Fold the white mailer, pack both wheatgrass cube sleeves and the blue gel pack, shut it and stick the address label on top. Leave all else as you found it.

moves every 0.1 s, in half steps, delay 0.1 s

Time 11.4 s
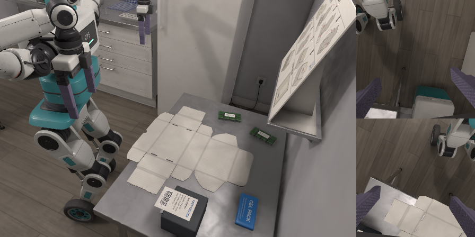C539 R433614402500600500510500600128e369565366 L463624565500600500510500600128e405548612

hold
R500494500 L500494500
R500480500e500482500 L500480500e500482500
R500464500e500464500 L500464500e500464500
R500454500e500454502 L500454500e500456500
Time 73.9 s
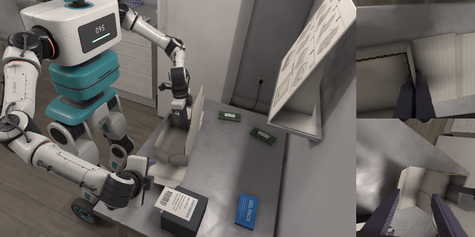C539 R487657374515574565499434575078e408602357 L519683454518598495530500595002e504622532

R516488546444440477522
R519494549446438479500
R519502553449436480500
R519518563451434482500
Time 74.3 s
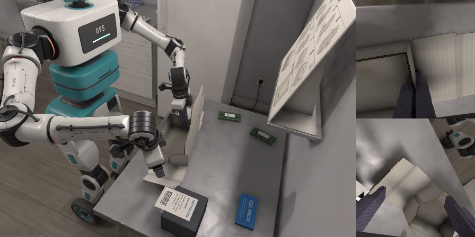C539 R490654384507593537458469585109e411597357 L519683454518598495530500595002e504623532

R519530572454432485500
R520540576456430487500e557500529
R520544574459434488500e558500533
R517544543476460493500
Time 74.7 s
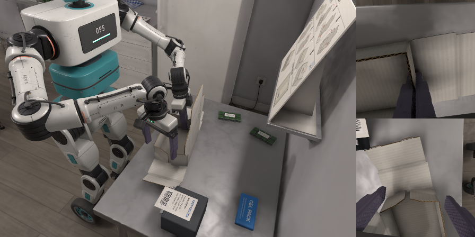C539 R494661401509600501414508550109e425596364 L519683454518598495530500595002e504622532

R515544511493488497494
R511540496
R509530496 L496530503500500502534
R507516496500502500500 L496528503
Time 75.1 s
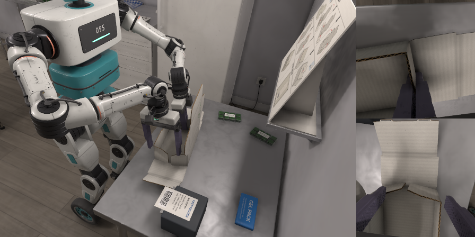C539 R497669405512599495409513539108e427599366 L519683454518598495530500595002e504622532

L496524503
hold
L492524493498502502500
R503510495
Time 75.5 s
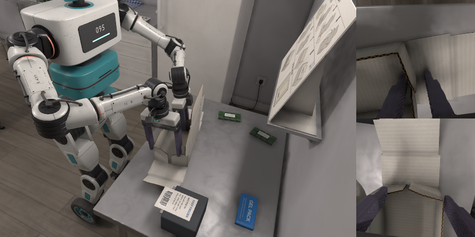C539 R497669405513599494409515540103e427599366 L519683455518598495530499595034e504622533

R505508495
hold
R505510495
R503510495
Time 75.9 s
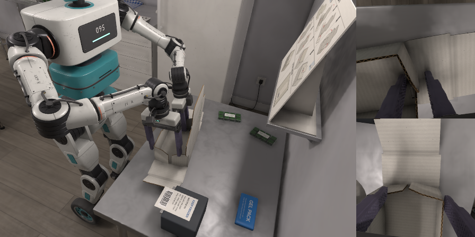C539 R498669405513599494409515540103e427599366 L519683455518598495530499595035e504622533

hold
hold
L492516489
L492508489498502502465
hold
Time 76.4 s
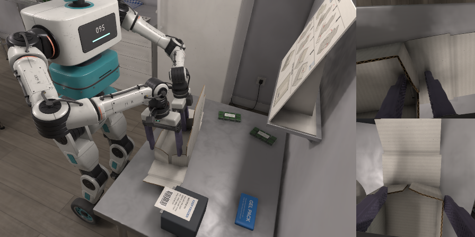C539 R498669405514599494409515540103e427599366 L519683455518598495530499595035e504622532

L497508496500500502500
hold
hold
hold
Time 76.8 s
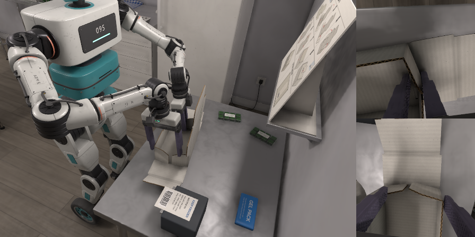C539 R498669404514599494409515540103e427599366 L518683454517598495531500595003e504622532

L500510502
L502520500
R500508498 L502530500
R500490500 L502532500
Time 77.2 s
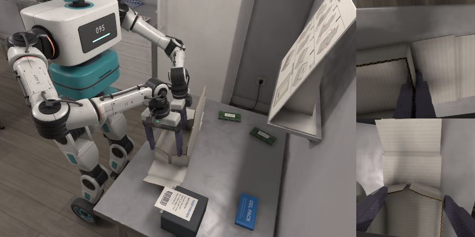C539 R498669404514599494409515540103e427599366 L518683453517598495530500595002e504622531

R500470498505504505500
R494460471520522508500
R483464438535544511460
R480470423544556513460
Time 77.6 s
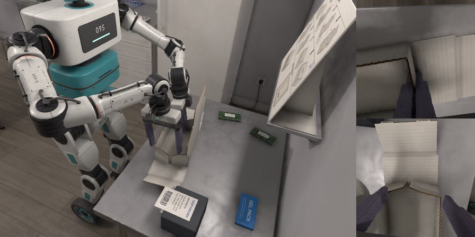C539 R496662400509600502414507551103e422597362 L518683453517598495530500595002e504623531

R478476423546558515460
R477488429544560517500
R474502436541562520460e454506483
R475510440539562520462e458506486
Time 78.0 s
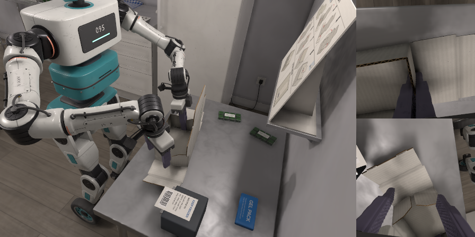C539 R491657386506595530441480578067e413598358 L518683453517598495530500595002e504623531

R478514443541562520500
R479522449543560522500
R482532455547554521500
R489542468549542518500
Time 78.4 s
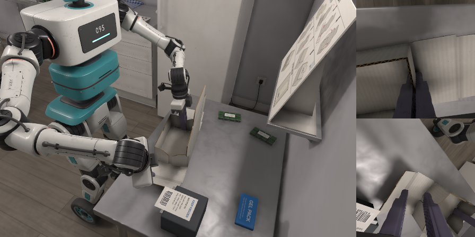C539 R484661373514580558492443582029e404603356 L518683453517598495530500595002e504623531

R494550481548532516500
R502554500540524514500
R512554526522512508500e523528520
R516548546506504501496
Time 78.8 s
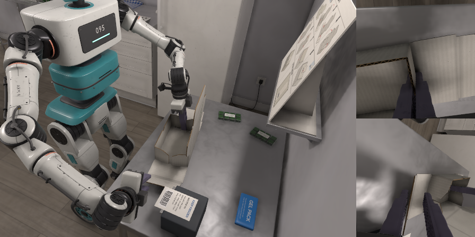C539 R483669370521561576515421559029e410611360 L518683453517598495530500595002e504623531

R516542546500500500500
R513530532500500500471
R510516516
hold
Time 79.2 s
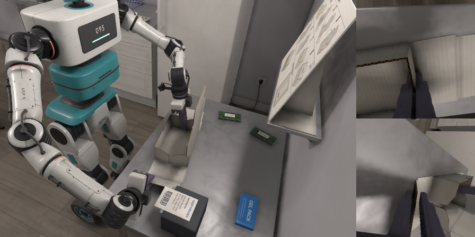C539 R485678379522559578516419556002e409615362 L518683453517598495530500595002e504623531

L502532502
R505496505494498501500
R506482509483498506500
R510468516468498511500
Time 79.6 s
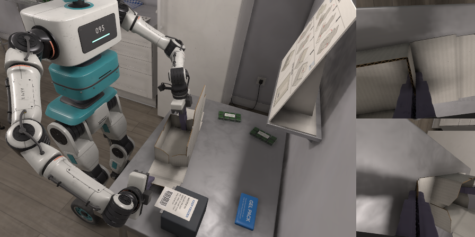C539 R486678379522561576517420558002e408614361 L518683453517598495530500595002e504623531

R512456526454498514500
R511448534448498515500
R515446550439498519500
R521442569429496521500
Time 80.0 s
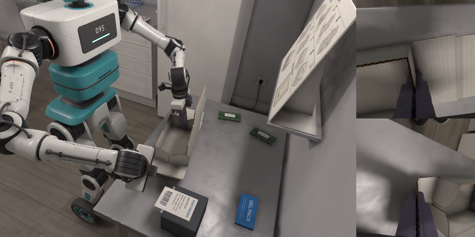C539 R487668383513589543525455586002e405599356 L518683453516598493531502595003e504623532

R528448584427496521500e627440543
R528464584427496521500e650444573
R523484571443496518500 Le496506503
R519498549464496512540
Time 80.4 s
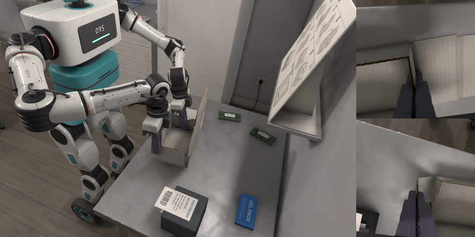C539 R491657398495599485528516595002e435587370 L518683453518598494531500595002e504623531

R506510509498498500540
R496518470537498490540
R486526442566498482540
R483526428576498480540
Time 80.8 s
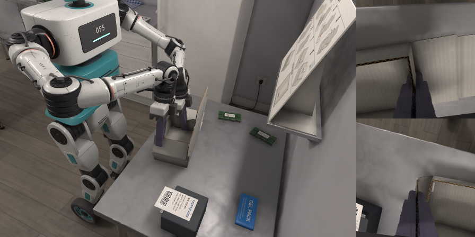C539 R491658398497600491527510596017e425590363 L518683453518598494531500595002e504622531

R487490427562500483523
R489454437540500487500
R488464445534500489500
R488498441538500486500
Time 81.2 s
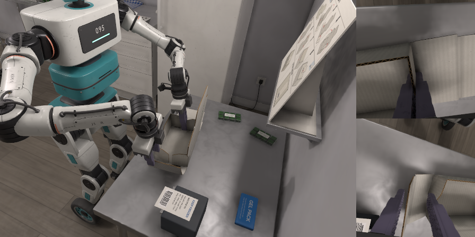C539 R487653384510594532526467591050e405593355 L518683453518598494531500595002e504622531

R486522435543500483500
R486526435543500481500
R494546462545500482500
R505576503548500486500
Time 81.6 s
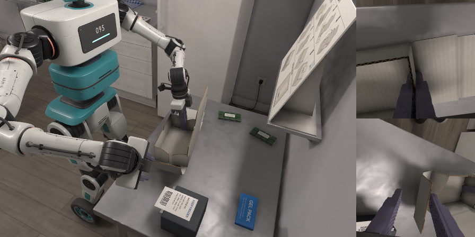C539 R483657370522577560519436575051e399601355 L518683453518598494531500595002e504622531

R519586553543500489500
R530574592529500492506e521558524
R535546597515500495500e512534516
R535514580504500499512
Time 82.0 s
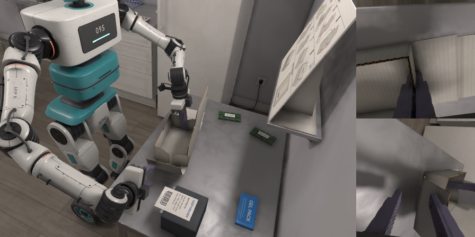C539 R487673384527555579513417554051e404614360 L518683453518598494531500595002e504622531

R537484560
R537464541494500501500
R538460535490500502500
R537464539485502505500
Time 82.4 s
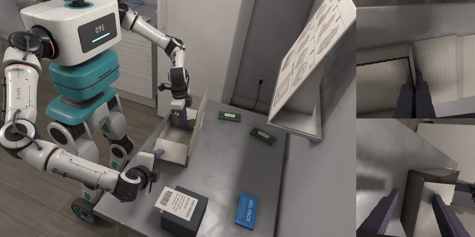C539 R494668396527556579512417555063e406612360 L518683453518598494531500595002e504622531

R533480542473502510500
R529498543462502512490
R525514532456502513500e539454500
R517524515456500513500e542460505
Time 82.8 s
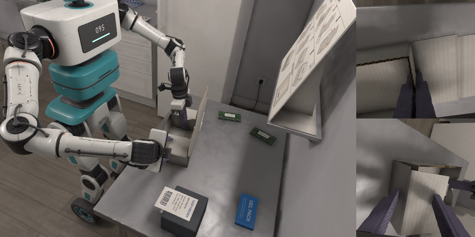C539 R501664406523574563518433572063e413604359 L518683453518598494531500595002e504622531

R511520502469500509500
hold
R504506497498500500500
hold
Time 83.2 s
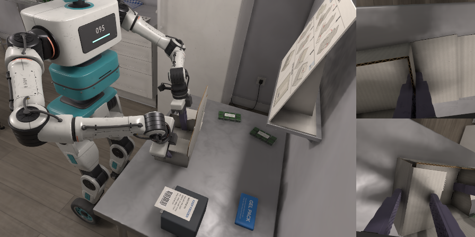C539 R502667407519586548521448583053e417601360 L518683453518598494531500595002e504622531

hold
hold
R501512504473504510495
R501522504448506517500
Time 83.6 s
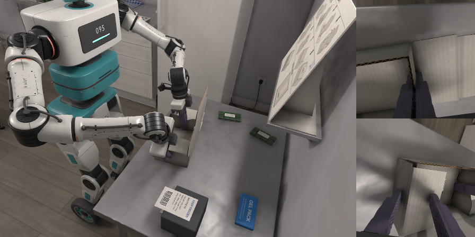C539 R502667406518587546523451584053e418599361 L518683453518598494531500595002e504622532

R503530504440504517500
R502540498444502516500
R504550497460500513500
R503554493475500507513e537506531
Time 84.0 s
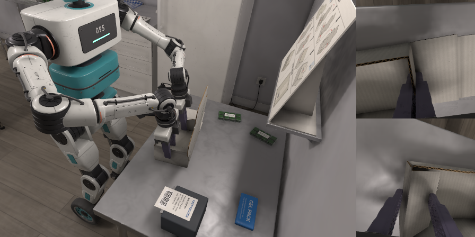C539 R502673407509599510528488595048e430595367 L518683453518598494531500595002e504622531

R494540473487500505500e508500507 L501534506
R490522451494500501500 L502536508
R488508445494494501500 L502538512
R491502447489488498500 L503538516
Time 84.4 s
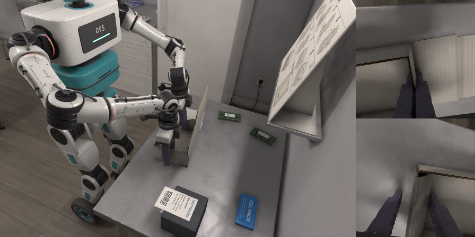C539 R500681402505600497528501596062e432595369 L518683453517598493531501595002e504622532

R500496459483478489500 L504540518
R506488472479466480500 L506540519
R513474485470450474500
R516460490459436472500
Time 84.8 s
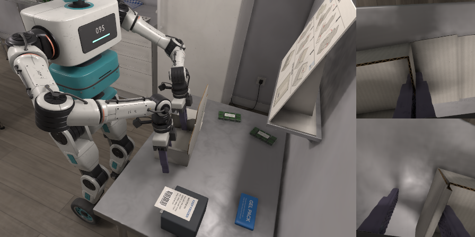C539 R501679398519597488508511599063e428593365 L518683453516598491531504595002e504623534

R518446496448430474500e492464491
R518438498441428480500e504458499
R518448500442428496500e519458510
R518466498445434512500e531458520 Le495508487
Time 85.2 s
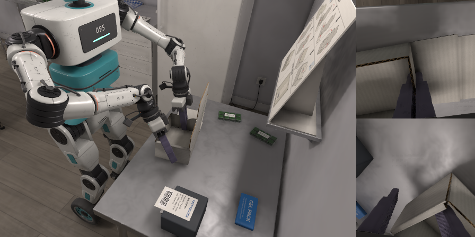C539 R504669401547584472463547580063e429587365 L518683452516598487531507595003e504623535

R515488495451444520500
R510504488457454521500 L505540523
R499522486471466516500
R485538487
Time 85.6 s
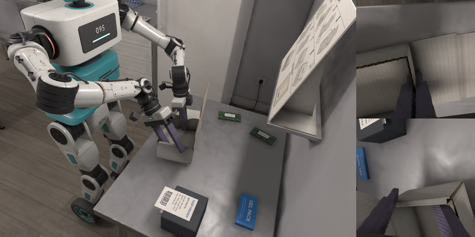C539 R509666402551580467439560552063e433583369 L518683452516598487530508595003e504623535

R483546487
R483548489475476516500
R484550493
R483552497 L507540525
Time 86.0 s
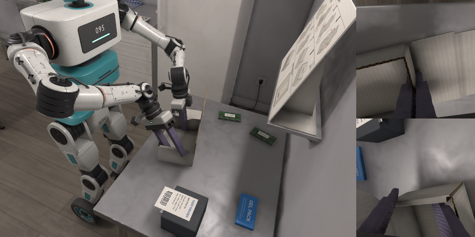C539 R509670401550581468440559555063e433586369 L518683452517598493530502596003e504623532

R480546500
R480538502
R481518508
R482496514e517476515 L507540523e495514524
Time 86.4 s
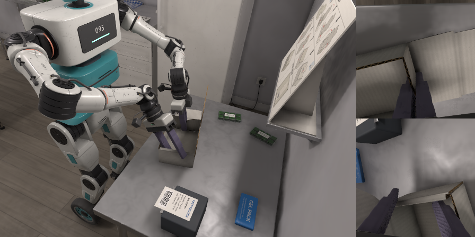C539 R509672401549581467441559555063e434586369 L518683452517598494529500596003e504622531

R484488520e517470515 Le498508519
R486490523 L507540523
R487502527
R490510531
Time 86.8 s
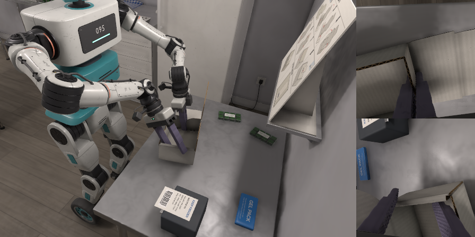C539 R510667402550579464440561551063e436583371 L518683452516598488530507595003e504623536

R490514531
hold
hold
R488522509503492504500 L506538517518500498500
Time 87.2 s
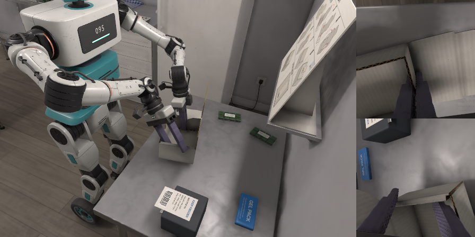C539 R510666403549579463440562551063e437583372 L518683452516598487530507595003e504623536

R484530493519512494500 L502536512520500498500
R479530486527526490500 L504534507518500498500
R472526483529532494500 L504534507512500499500
R476518485528530496500e469512480
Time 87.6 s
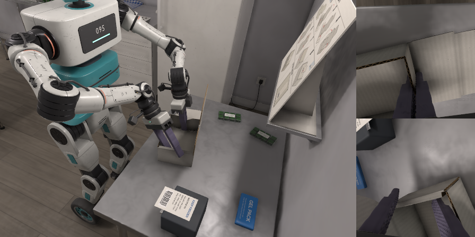C539 R507671401549581468452556567061e432588368 L518683453517598495530499595003e504622531

R483510487522526499500
R492492491510514500500 L502532510
R501476496500502500500
R507466494492494500500
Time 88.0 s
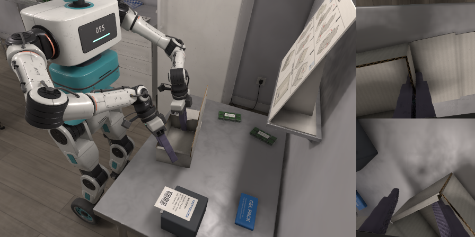C539 R503671400547584473468545584062e427589364 L518683452517598495530499595002e504622530

R507468494490494500500
R505480495494496501500
hold
hold
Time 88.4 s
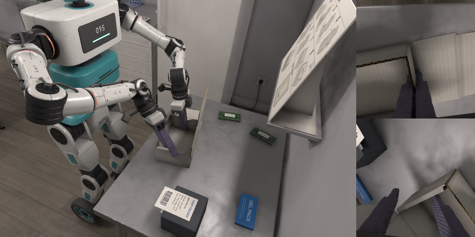C539 R504666400548583471465548581062e427587364 L518683452517598496530499595002e504622530

hold
R516498499475468509500
R527498502456438515500e529470521 L502534510
R527500501455436518500 L503534514508500498500
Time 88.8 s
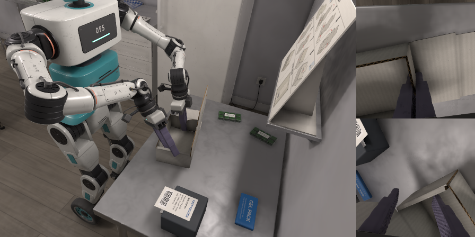C539 R506665401549582470451555568062e430584366 L518683452517598496530499595002e504622530

R519506494461450518500 L505536515510502498500
R513512485476474511500 L506536519512502498500
R509520476489492504500 L507538523
R506528470
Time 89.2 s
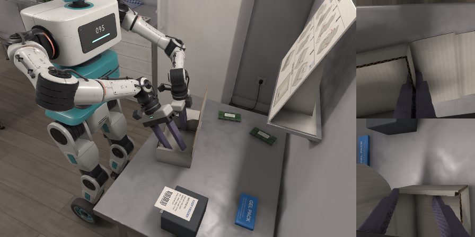C539 R508666404551580469429560538062e434581369 L518683452517598496530499595002e504622530

R500534469
R498540470
R498546470
R496550472
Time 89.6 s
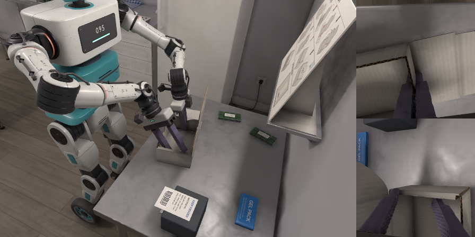C539 R509669403553579470430561536062e434584369 L518683452517598496530499595003e504622529

R496556472
R496554472
R495548475
R496528480e507492503
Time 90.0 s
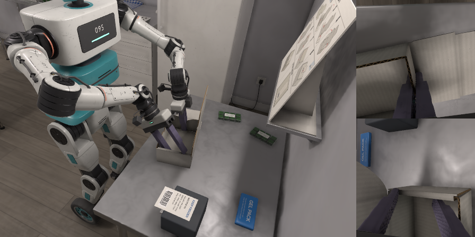C539 R509670403556576468432565535063e434586369 L518683452517598496530499595003e504622529

R499508488
R501494494
R502484502
R506486507
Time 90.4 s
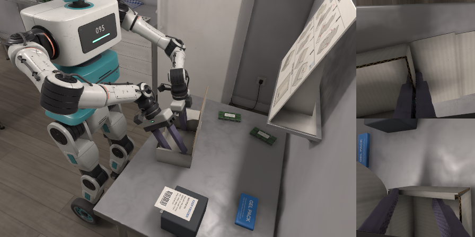C539 R509669403552579467430561536061e436583370 L518683452518598496530499595003e504622530

R507496513 L507538523512500498500
R504504511
hold
hold
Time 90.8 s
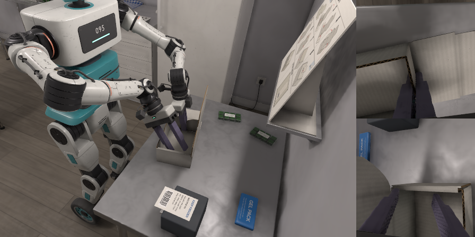C539 R510668405551580467429560536061e437582372 L518683452518598496530499595003e504622530

hold
hold
hold
R504502501
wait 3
R506504507505494505500 L509518512504492499500
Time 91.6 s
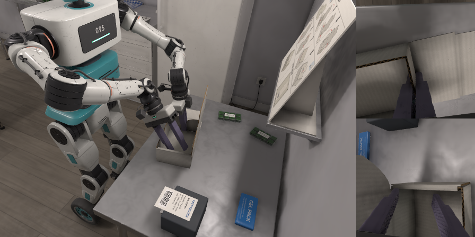C539 R510668406551580467429560536061e437582372 L518683452518598496530499595003e504622530

R505504513511490512500 L513500501498486502500
R492504520518492519500 L512496498498496502500
R478504529527494521500 L505496495500510500500
R468502533530498518500 L500498498500520498500
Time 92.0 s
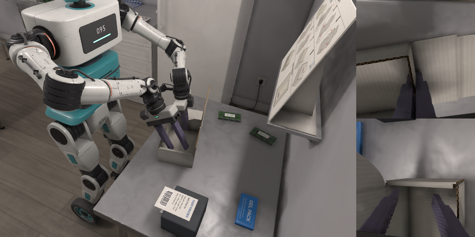C539 R509669409543588479421548538061e434581370 L520682452516599496527500596002e504622530

R468504533530502516500 L500500498498520500500
R480504523520502510500 L500500500498512500500
L500500500500504500528
hold
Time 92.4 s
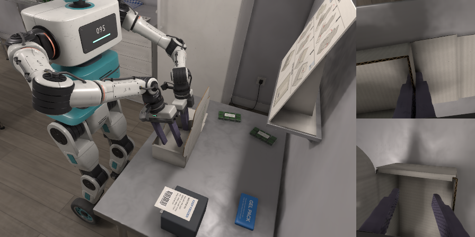C539 R504669415535594495417533546061e431581367 L519682452516598493538500592002e505621531

hold
L500502500
hold
R500502500
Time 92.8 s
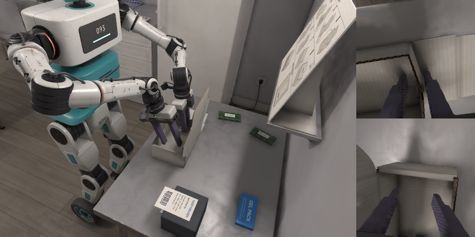C539 R504669415535594495417533546061e431581367 L519682452516598494538500592030e504621531

hold
hold
hold
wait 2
L500496500
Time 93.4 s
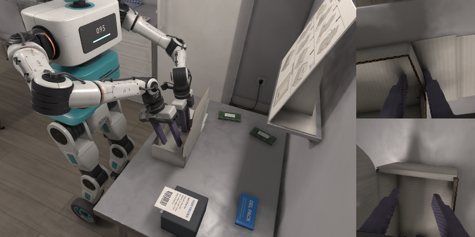C539 R504669415535594495417533546061e431582367 L519682452516598494538500592030e504621531

R498504500502498502495 L500486500
R493524506519492512500 L500452502
R488544511537484523500 L501418504
R486550511546482525500 L504404507
